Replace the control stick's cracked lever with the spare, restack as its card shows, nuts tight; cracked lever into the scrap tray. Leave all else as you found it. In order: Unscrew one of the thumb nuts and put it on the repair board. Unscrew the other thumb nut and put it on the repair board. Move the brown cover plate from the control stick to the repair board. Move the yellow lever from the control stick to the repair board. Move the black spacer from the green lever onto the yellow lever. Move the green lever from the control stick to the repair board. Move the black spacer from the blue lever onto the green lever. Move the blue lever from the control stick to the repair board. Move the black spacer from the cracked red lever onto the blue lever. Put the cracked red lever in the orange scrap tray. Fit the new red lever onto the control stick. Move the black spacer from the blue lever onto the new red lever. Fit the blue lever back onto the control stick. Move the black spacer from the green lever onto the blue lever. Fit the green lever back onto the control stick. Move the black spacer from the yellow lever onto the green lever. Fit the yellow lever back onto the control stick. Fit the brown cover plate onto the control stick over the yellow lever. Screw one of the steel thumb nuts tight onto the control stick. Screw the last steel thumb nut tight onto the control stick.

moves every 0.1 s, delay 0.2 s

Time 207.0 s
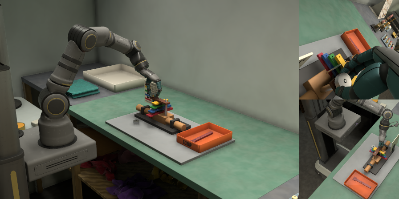C520 R502642659500600500580500440020t512522604i521554606m506555605e438571612

hold
R500499499500507500500t507524491m499489495
hold
hold
hold
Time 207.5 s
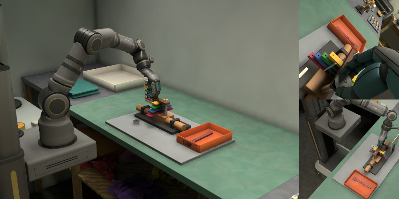C520 R502642659500600500561500420020t511522604i521554606m506555605e441574616

R500499499500512500500
R500499499500522500500
R500500499500521500500
hold
hold
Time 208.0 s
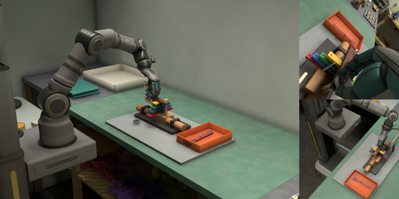C520 R502642660500600500551500414019t512523604i521554606m505555605e443576618

hold
Rt508524491i497487495
hold
R500499499500505500500
R500499499500513500500
R500499499500516500500
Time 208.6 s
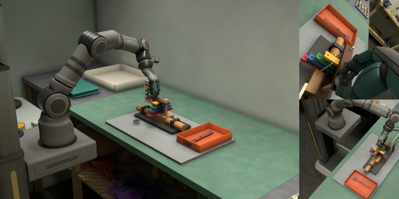C520 R502642660500600500542500409019t511523604i521554605m505555605e445578620

R500499499500513500500
hold
Rt509524491
hold
hold
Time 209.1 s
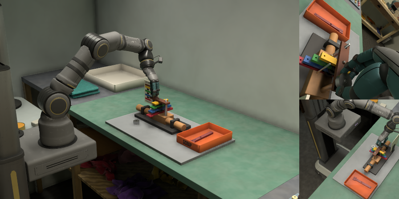C520 R503642660500600500528500404019t511523604i521553605m505555605e446581622

Rt505513497i498493498m500494498
Rt499500500i500499500m500499500
Rt500499500i500501500m500501500
Rt501499500i500502500m500502500
Rt501499500i500502500m500502500
R500499500t501498500i500503500m500503500
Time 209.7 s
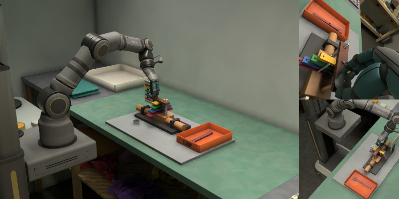C520 R502642659500600500527500404024t510520605i521555606m505557605e447581622

Rt501493500i499510500m500508500
R500498499t502494500m500506500
R500493499i499505500
R499487499500498500500t501499500
R493484497500494500500
R486487493500487500500
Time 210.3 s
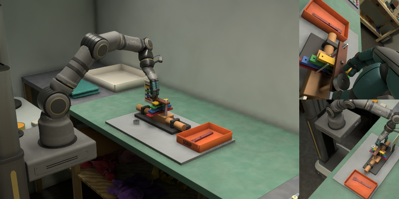C520 R502641659500600500527500404038t512514605i520565606m505564605e446580622

R475493488500478500500
R467501484500469500500
R463513483500459500500
R465525484500453500500
R473540487499450500500
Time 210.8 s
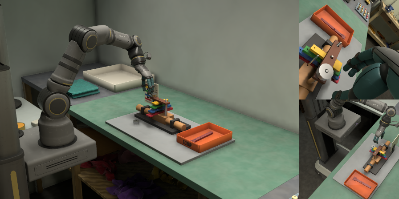C520 R492638655500600500558500419038t513514605i520565606m505564605e433568612

R481550491499451501500
R488552494499456501500
R492547496500463501500
R495536498501472501500
R496526499501481501500
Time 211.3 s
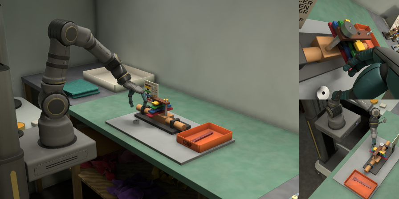C520 R484655651501600499595499467038t513514605i520565606m505564605e421564606

R498515499501489501500
hold
hold
hold
hold
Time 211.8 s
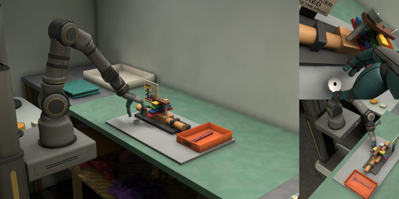C520 R483664651500600500599500490038t513514605i520565606m505564605e421564605

hold
hold
hold
R502500500
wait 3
R500506500
R500512501
R500518501
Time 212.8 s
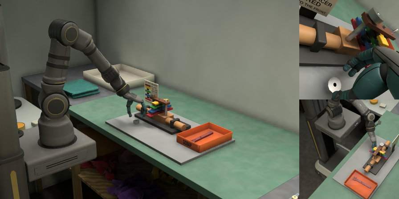C520 R483664651500600500599500489038t513514605i520565606m505564605e422564605

R500519500t500503500i500496500m500497500e517506505
R500514500t500506500i500494500m500495500
Ri500494500m500495500
R501503500t500505500i500494500m500495500
Rt500504500i500493500m500495500
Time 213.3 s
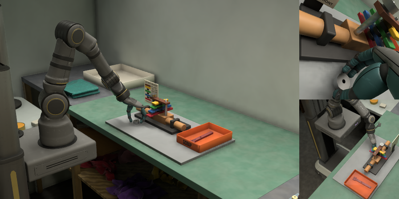C520 R483670651500600500599500489031t513517605i520560606m505561605e427565607

Rt500504500i500493500m500495500
Rt500500499i500498500m500495500
Rt500504499i499496499m500499499
Rt501511497i499494498m500497498
Rt502517496i499492497m500495497
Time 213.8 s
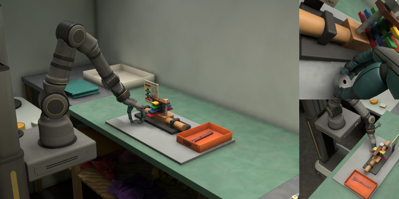C520 R483671651500600500599500489023t512519604i520554606m505555606e428566607

hold
hold
R500493500
R501486500
R503474499500499500500
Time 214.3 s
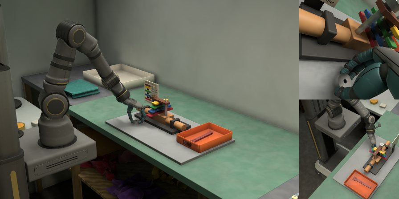C520 R483670651500600500599500489021t512521604i521554605m505555605e427565607

R506464498
R509452498500498500500
R511444497500498500500
R514440497500497500500t502516495i498491497m500494498
R517440496500497500500t502517495
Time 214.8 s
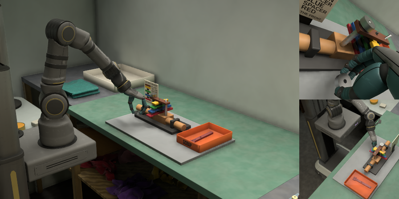C520 R485657651500600500600500491021t512521604i521554605m505555605e419563604

R524449494499497500500
R532461493499497500500i498490497
R544476490500496500500
R551488488500494500500
R548496488500489500500
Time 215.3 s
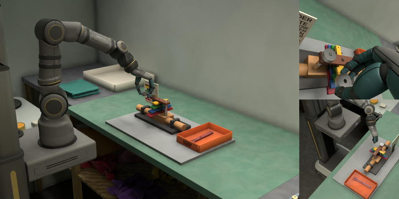C520 R494636648500600500600500495020t513522604i521554605m505555605e411562600

R540500490500484500500
R529502492500480500500
R520502494500478500500
R515502496500477499500
R513502497500478499500
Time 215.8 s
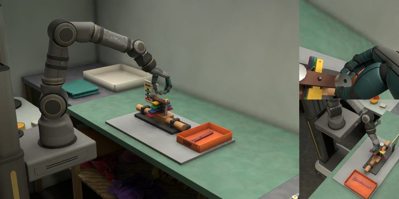C520 R511634644499600500599501515020t513522604i521554605m505555605e421563601

R510504498500483499500
R507506498500488500500
R504505499
hold
hold
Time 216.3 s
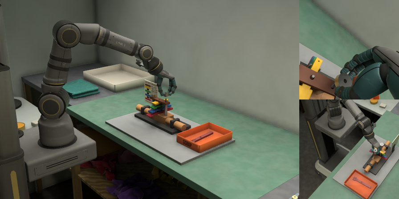C520 R516636643500600500592501540020t513522604i521554605m505555605e426564599

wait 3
R500500500
hold
R499500500
Rt503516496
hold
hold
R501503501
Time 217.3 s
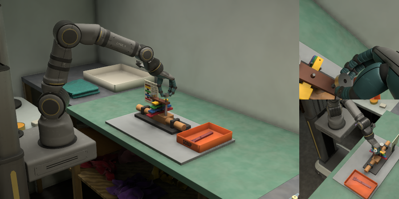C520 R516637643500600500592501540020t513522604i521554605m505555605e426564599

R501506501
R501506501
R501505500
hold
R500502499
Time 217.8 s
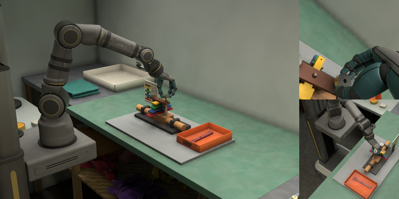C520 R516639643500600500592501540020t513522604i521554606m505555605e427564599

R500501499500499500500
hold
R500500500
R500500501
R500501501
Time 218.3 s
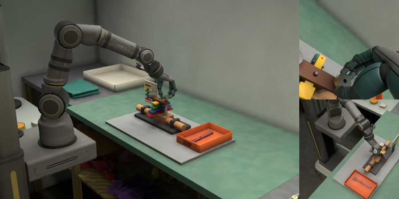C520 R516639643500600500591501541020t513522604i521554606m505555605e427564599

hold
R501501500
hold
hold
hold
